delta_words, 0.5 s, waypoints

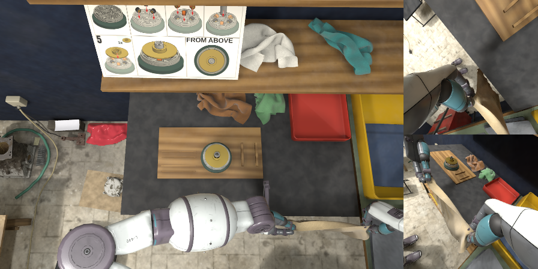R 571 1027 -52, 0 94 -35, -43 31 85, 0, tips 16 50 153, 28 62 155, 6 63 155. L 306 1037 -53, 89 41 -19, 44 -88 17, 0, tips 20 -54 153, 31 -66 155, 6 -64 154. Base. Camera 1209, 0 97 26, 100 0 0

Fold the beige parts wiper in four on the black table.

R left 1 down 27 away 64 tipaway 0t507524491i500484494m501491495 L left 1 down 24 away 55 tipaway 0t502492497i498509497m500503498 B500500500
